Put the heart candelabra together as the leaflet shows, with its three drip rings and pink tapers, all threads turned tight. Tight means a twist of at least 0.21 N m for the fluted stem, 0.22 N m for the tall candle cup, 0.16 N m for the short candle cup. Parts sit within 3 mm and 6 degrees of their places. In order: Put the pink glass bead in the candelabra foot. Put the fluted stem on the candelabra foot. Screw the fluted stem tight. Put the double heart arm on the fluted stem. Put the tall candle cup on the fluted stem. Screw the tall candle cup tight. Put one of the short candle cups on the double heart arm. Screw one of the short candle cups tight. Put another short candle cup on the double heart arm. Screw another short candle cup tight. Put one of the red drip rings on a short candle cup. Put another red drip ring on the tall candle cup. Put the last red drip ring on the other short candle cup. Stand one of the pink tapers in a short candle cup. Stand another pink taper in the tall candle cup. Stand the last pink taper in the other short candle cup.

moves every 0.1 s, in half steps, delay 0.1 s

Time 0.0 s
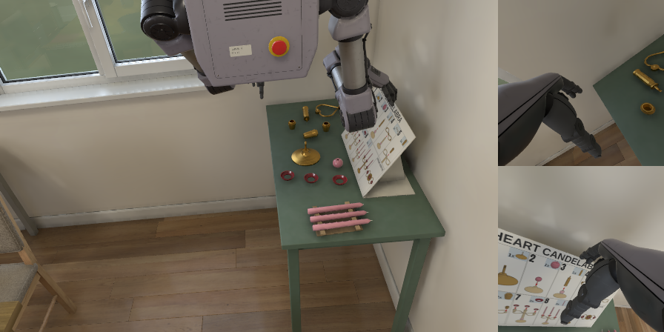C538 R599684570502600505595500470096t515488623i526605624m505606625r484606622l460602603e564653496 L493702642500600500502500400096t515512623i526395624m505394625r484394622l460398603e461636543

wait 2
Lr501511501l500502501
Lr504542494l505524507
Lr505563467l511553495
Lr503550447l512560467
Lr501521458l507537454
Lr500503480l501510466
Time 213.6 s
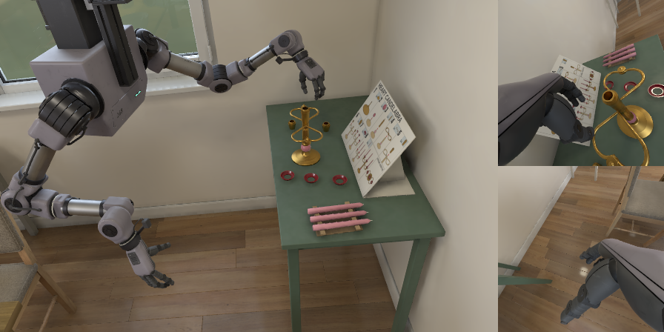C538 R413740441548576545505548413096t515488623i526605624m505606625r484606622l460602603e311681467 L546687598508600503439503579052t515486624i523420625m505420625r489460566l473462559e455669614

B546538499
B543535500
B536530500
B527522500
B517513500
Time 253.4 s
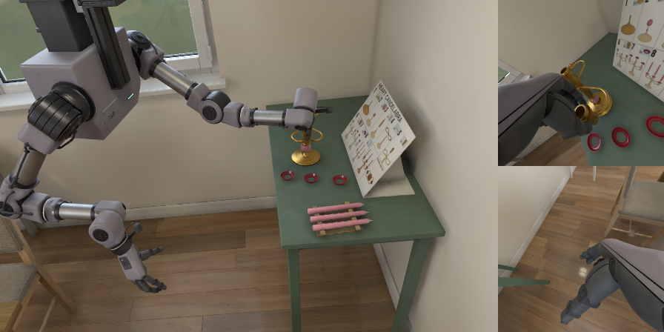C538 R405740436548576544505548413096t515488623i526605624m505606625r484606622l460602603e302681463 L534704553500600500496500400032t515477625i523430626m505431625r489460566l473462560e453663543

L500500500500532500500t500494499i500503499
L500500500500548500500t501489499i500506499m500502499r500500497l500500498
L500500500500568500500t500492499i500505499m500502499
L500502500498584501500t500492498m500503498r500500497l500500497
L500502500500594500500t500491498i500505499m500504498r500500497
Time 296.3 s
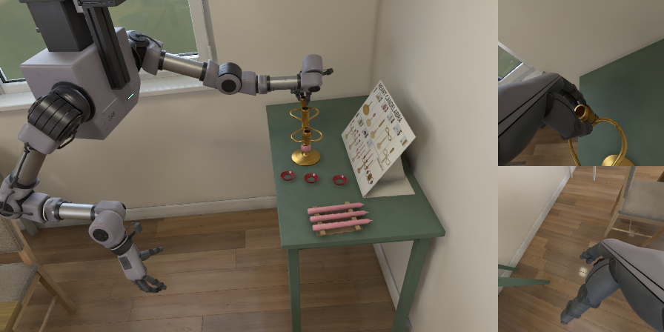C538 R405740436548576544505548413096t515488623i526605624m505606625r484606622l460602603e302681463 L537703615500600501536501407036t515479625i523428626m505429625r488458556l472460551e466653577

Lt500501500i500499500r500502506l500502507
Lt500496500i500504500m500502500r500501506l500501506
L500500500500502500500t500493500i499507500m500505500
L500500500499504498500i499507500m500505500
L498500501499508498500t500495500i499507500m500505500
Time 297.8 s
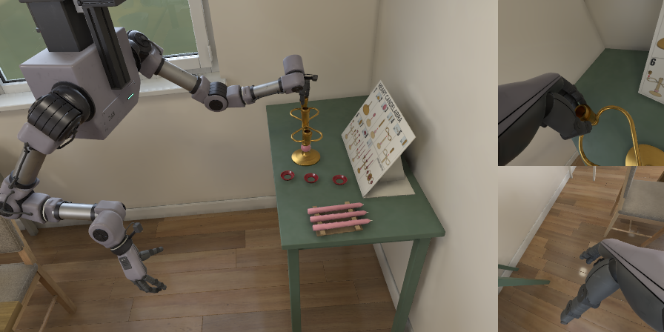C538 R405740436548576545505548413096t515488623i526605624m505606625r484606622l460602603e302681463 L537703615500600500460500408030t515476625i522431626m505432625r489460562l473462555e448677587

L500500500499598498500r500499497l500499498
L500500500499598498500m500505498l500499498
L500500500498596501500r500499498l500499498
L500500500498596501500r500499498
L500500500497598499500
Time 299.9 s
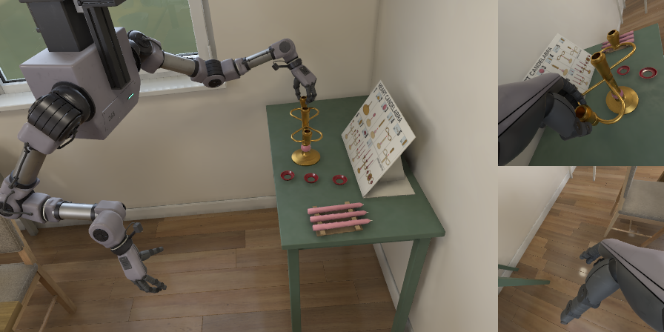C538 R405740436548576544505548413096t515488623i526605624m505606625r484606622l460602603e302681463 L537703615500600500429500571033t514478625i523430626m505431625r488458556l472460551e444666617

L497502499500404500500t501505500i501494499m500495500r500501503l500501502
L501500497499400498500t501503500m500496500r500501505l500501504
L502500499501400497500i500498500r500502506l500502506
L502500499502402499500r500501506l500501505
L502500499502400499500t500499500i500501500r500500505l500501504
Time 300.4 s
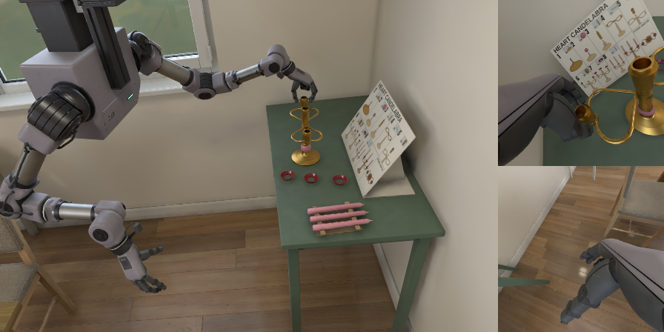C538 R405740436548576544505548413096t515488623i526605624m505606625r484606622l460602603e302681463 L537703615500600499400500495042t515482625i523424625m505426625r489460561l473462555e435678613

L502500499501400502500r500500503
L500500500501398502500l500500502
L500500500501400502500
L499500498501400502500
L501500497502398503500
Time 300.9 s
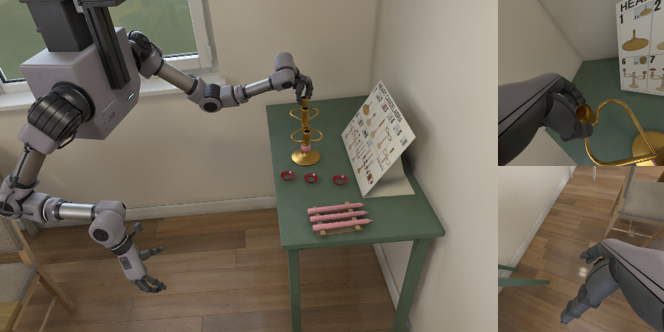C538 R405740436548576544505548413096t515488623i526605624m505606625r484606622l460602603e302681463 L537703615501600499444500417041t515481625i523425625m505425625r489460566l473463559e445679591

L502500499502400503500
L502498499502406503500
L499498498501442502500
L497498499501478502500
hold
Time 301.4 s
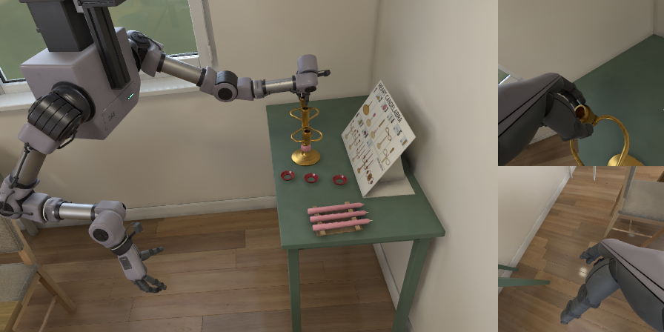C538 R405740436548575544505548413096t515488623i526605624m505606625r484606622l460602603e302681463 L538703615501600500521500402041t515481625i523425625m505425625r489460566l473462560e461661579

L499500498
Lt500498500i500502500m500502500
Lt500494500i500505500m500505500
L500500500500504500500i499505500m500505500
L500500500500506500500t500495500i499505500m500505500
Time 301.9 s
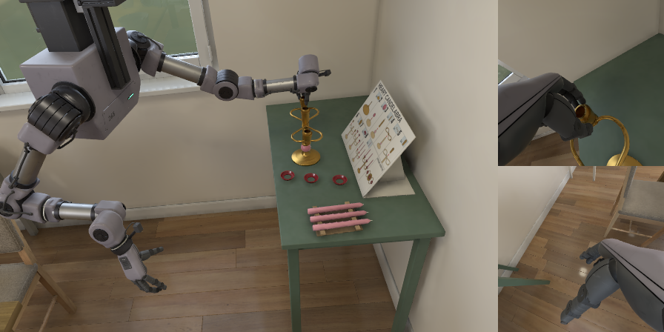C538 R405740436548576544505548413096t515488623i526605624m505606625r484606622l460602603e302681463 L537703615500600500522500402037t515479625i523427625m505427625r489460566l473462560e462661579

L500500500501510502500t500501500i500501500m500505500
L500500500501514502500t500498499i500502499m500501499
L500500500500520500500t500493498i500503499m500502499l500500499
L500500500499532498500t500488497i500505499m500503498r500500497l500500497
L500500500500546500500t500491498
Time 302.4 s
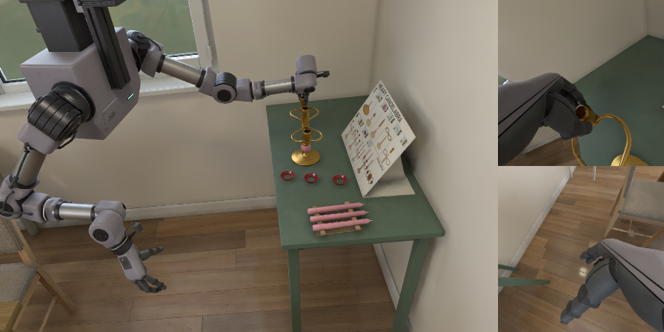C538 R405740436548576544505548413096t515488623i526605624m505606625r484606622l460602603e302681463 L537703615500600500511500401031t515477624i523430625m505431625r489460566l473462559e459664579

L500500500498568501500r500500497l500500497
L501500502498586501500m500504499r500500497l500500498
L500500500499596498500l500500498
L500500500499598498500t501490498i500505499r500500497l500500498
L500500500500598500500t501489498i500506499m500505499r500499497l500499498
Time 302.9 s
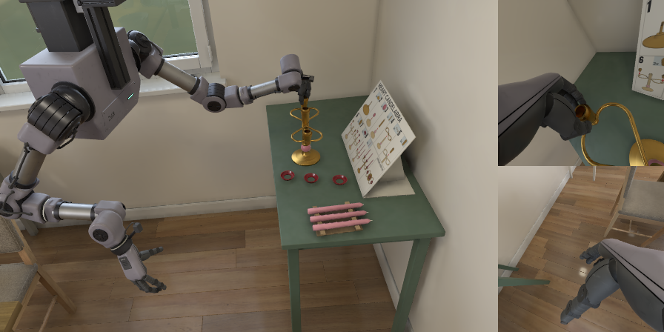C538 R405740436548576545505548413096t515488623i526605624m505606625r484606622l460602603e302681463 L537703615499600500448500415030t515476624i523430625m505431625r489460561l473462555e446678589

L501500502498596501500l500499498
L501500502497596499500r500499498l500499498
L500500500497596499500r500499498l500499498
L500500500497596499500
L502500499496596501500
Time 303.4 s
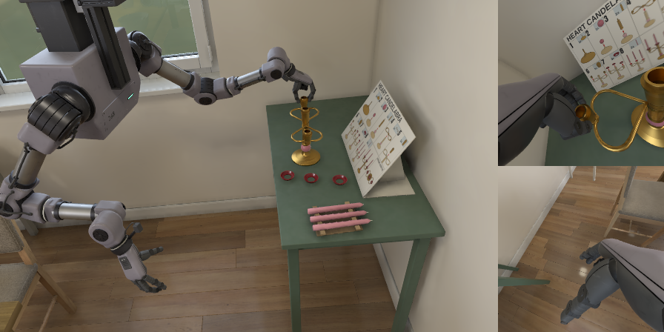C538 R405740436548575545505548413096t515488623i526605624m505606625r484606622l460602603e302681463 L537703615500600501401500488030t515476624i522431625m505432625r488459557l473461552e436679610

L500500500497596502500m500505498r500499499l500499499
L500500500498596501500
L500500500498598501500
L500500500497588499500
L502498499497558499500
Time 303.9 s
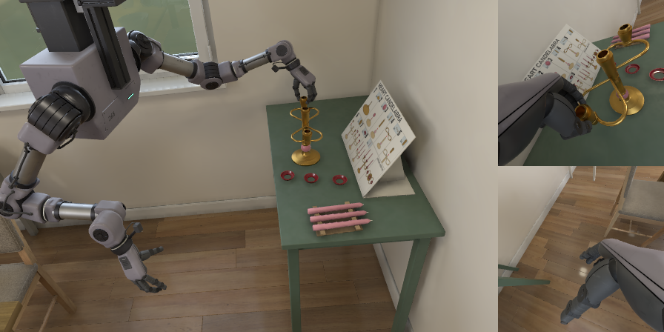C538 R405740436548575545505548413096t515488623i526605624m505606625r484606622l460602603e302681463 L537703615499600501428499569030t515476624i522431625m505432625r488457556l472460551e444666617

hold
L499500498
hold
L500500500500500500500
hold
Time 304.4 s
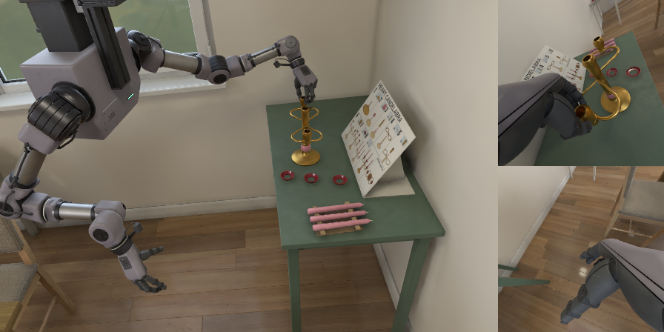C538 R405740436548576544505548413096t515488623i526605624m505606625r484606622l460602603e302681463 L537703615500600500448500585030t515476624i522431625m505432625r488457555l472460551e451660614

hold
L499500498500498500500t500491498i500504499m500503499
L501500497500496500500t500497500i500501500m500501500
L502500499500488500500t500501500i500499500m500499500
L500500500500474500500
L498500501501444502500t501500500i500499500m500499500
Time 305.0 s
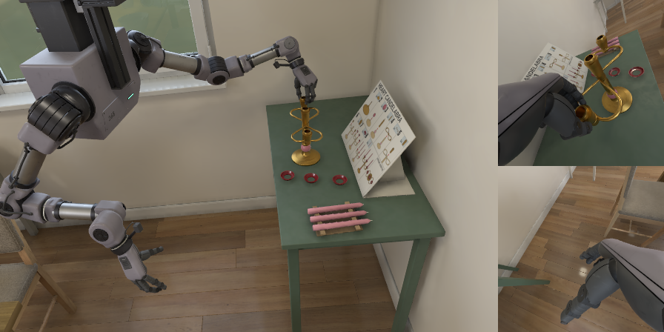C538 R405740436548576544505548413096t515488623i526605624m505606625r484606622l460602603e302681463 L538703615500600500442500582033t515478625i523430625m505431625r488457555l472460551e450661614

L498500501501414502500t501500500i500499500m500498500
L499502498502398499500t500503500i500497500m500497500
L501502497501396497500t500504500i500495500m500496500
L501500497501398497500t500503500
L502500499501394497500i500498500r500502505l500502504
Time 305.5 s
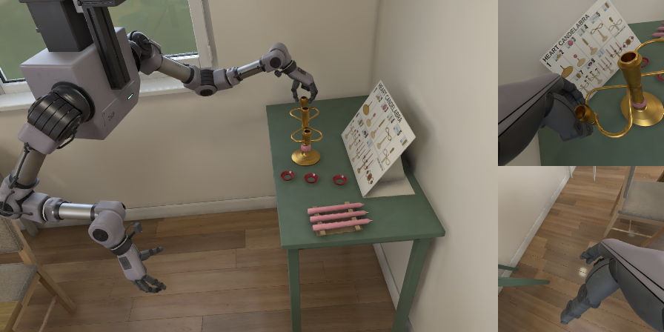C538 R405740436548576544505548413096t515488623i526605624m505606625r484606622l460602603e302681463 L537703615499600500401499513040t515481625i523426625m505427625r488457555l472460551e436674617

L500500500500396500500m500499500r500503506l500501504
L500500500501394502500i500501500r500502507l500501505
L502500499503396501500r500500506l500501505
L502500499503394501500r500500504
L502500499502396503500l500501503
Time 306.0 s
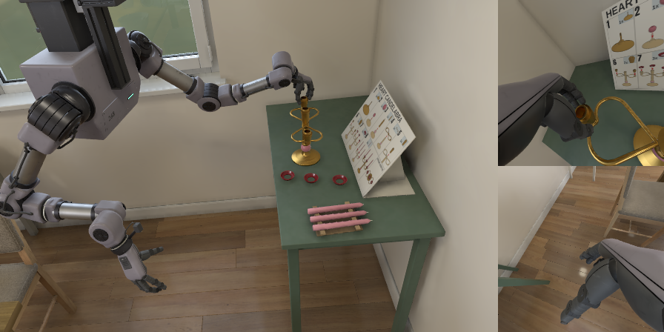C538 R405740436548576544505548413096t515488623i526605624m505606625r484606622l460602603e302681463 L537703615501600499433500426041t515482625i523425625m505426625r489460564l473462557e441681596

L502500499502396503500r500500501
L501500497502398503500
L499500498502402503500
L499498498502436503500
L497496499
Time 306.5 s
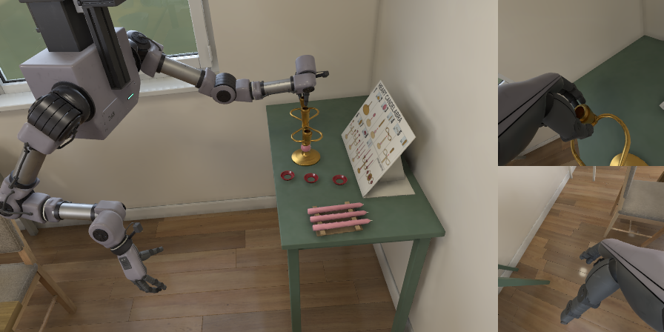C538 R405740436548576544505548413096t515488623i526605624m505606625r484606622l460602603e302681463 L538703615500600500518499402041t515482625i523425625m505425625r489460566l473463559e459664580

hold
L497500499500500500500
hold
L502500499t500498500i500502500m500501500
L500502500500502500500t500495500i500505500m500505500
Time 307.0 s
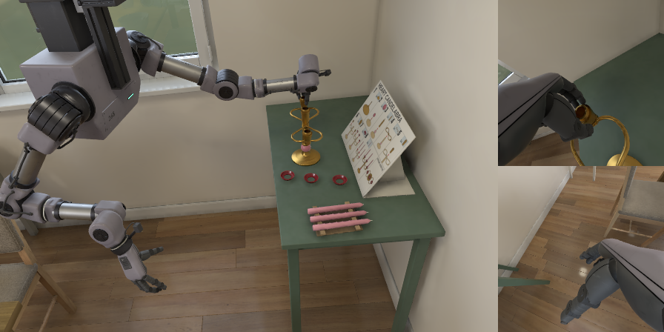C538 R405740436548576544505548413096t515488623i526605624m505606625r484606622l460602603e302681463 L537703615500600500522500403041t515482625i523425625m505425625r489460566l473463559e462660578

L500502500500504500500t500494500i499505500
L500502500500506500500t500495500i499505500m500505500
L500500500500510500500t500495500i500501500m500505500
L500500500500514500500t500500499m500502500
L500500500500518500500t500495499i500504499m500501499
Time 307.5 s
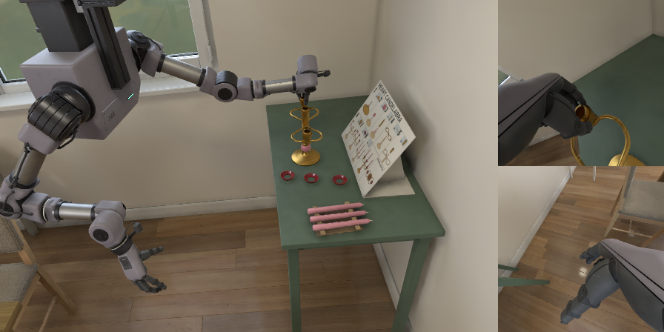C538 R405740436548576544505548413096t515488623i526605624m505606625r484606622l460602603e302681463 L537703615500600500516500401032t515477625i523429626m505431626r489460566l473463559e461662579

L500500500500530500500t500491498i499506499m500503499r500500497l500500498
L502500499500546500500m500503499
L500502500500568500500m500504499r500500497l500500497
L501502502500586500500r500500497
L500500500500592500500t501491498l500500498
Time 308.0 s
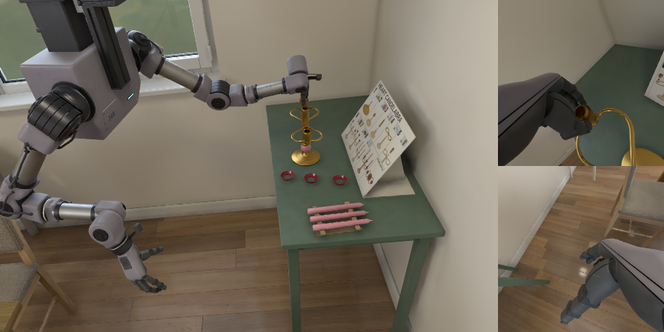C538 R405740436548576545505548413096t515488623i526605624m505606625r484606622l460602603e302681463 L537703615500600500473500404030t515476624i522431626m505431625r489460563l473463557e453672583

L500500500499596498500t501489498i500506499r500500497l500500498
L500500500497598499500t501488497m500505498r500499497l500500498
L501500502498596501500l500499498
L501500502500598500500r500499498l500499498
L500500500497596499500r500499498l500499498
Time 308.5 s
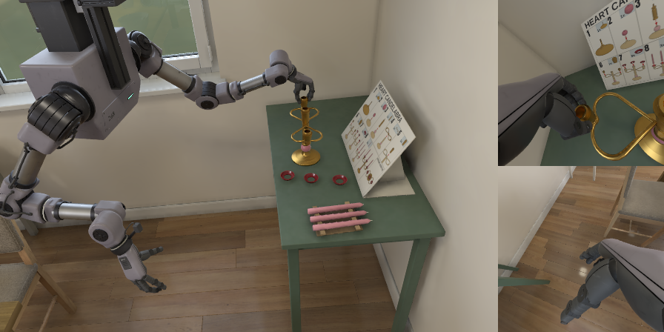C538 R405740436548575545505548413096t515488623i526605624m505606625r484606622l460602603e302681463 L537703615499600501408500461030t516476624i522431626m505432625r488459558l473462554e439681601

L500500500497594499500
L501500502497596499500
L501500502496596501500r500499499l500499499
L501500502497594502500
L503500501498596501500
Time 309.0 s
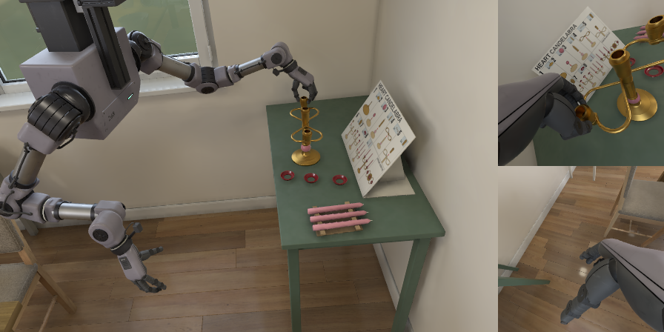C538 R405740436548575545505548413096t515488623i526605624m505606625r484606622l460602603e302681463 L537703615500600501412499547030t516476624i522431626m505432625r488457556l472461552e437672618

L503500501498592501500
L502498499497560499500
Lt498489498i500507498m500504499l500499500
L499498498499504503500
L500500500499500503500
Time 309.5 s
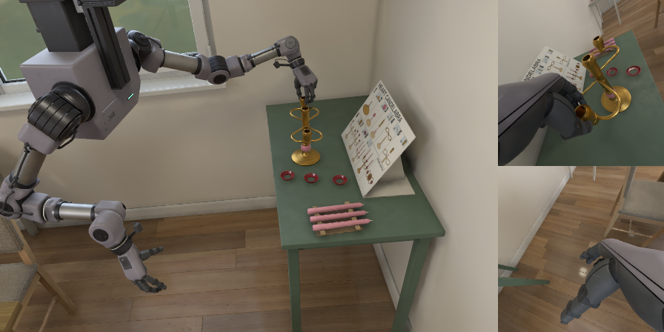C538 R405740436548576544505548413096t515488623i526605624m505606625r484606622l460602603e302681463 L537703615501600500449500586030t516476624i522431626m505432625r488457556l472460551e451660614

hold
hold
L500498500500498500500t500490498i500504499m500503499
L502498499500494500500t500496500i500502500m500501500
L502500499500488500500t500501500i500499500m500499500
L500500500500474500500
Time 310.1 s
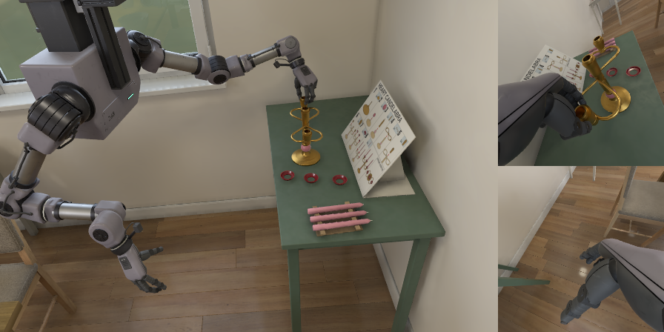C538 R405740436548576544505548413096t515488623i526605624m505606625r484606622l460602603e302681463 L537703615500600500447500585031t515477624i522431625m505432625r488457556l472460551e451661614

L501500502500444500500i500499500m500499500
L498502501500412500500t501500500i500499500m500499500
L497502499500398500500t500502500i500497500m500497500
L498502497499396498500t500504500i500496500m500496500
L501500497499396498500i500496500m500496500
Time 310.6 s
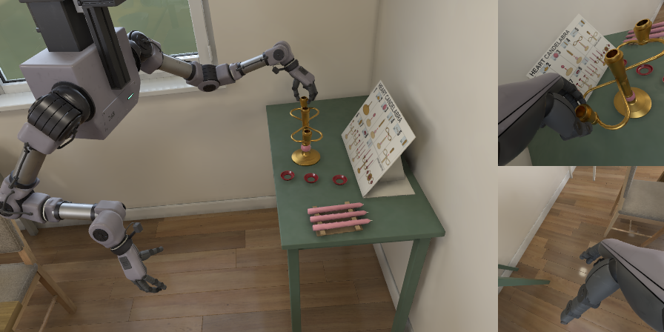C538 R405740436548576544505548413096t515488623i526605624m505606625r484606622l460602603e302681463 L537703615499600501409499541035t515478625i523428626m505429625r488457556l472460551e438672618

L502500499502394499500t500502500i500498500r500502504l500502503
L502502499502394499500r500501505l500501504
L502500499502394499500r500500506l500501504
L500500500501394502500r500501506l500501505
L502500499501394502500
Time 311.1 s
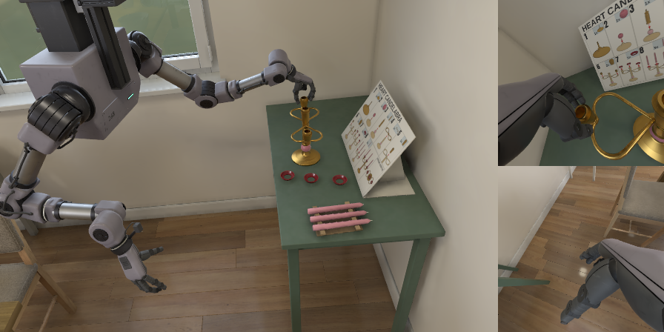C538 R405740436548576544505548413096t515488623i526605624m505606625r484606622l460602603e302681463 L538703615501600499414500448042t514482625i523425626m505426625r488458561l473461555e439681601

L501500497502392503500r500501503l500501503
L501500497502396503500
L499500498502396503500
L499500498502402503500
L499498498502436503500
